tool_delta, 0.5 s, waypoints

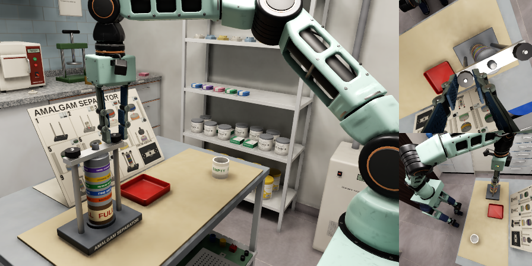R -196 250 692, 0 100 0, -71 0 -70, 32. Base. Camera 502, 1 33 94, 100 -4 0

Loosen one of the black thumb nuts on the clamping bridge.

R500500501499500511507 B500500500
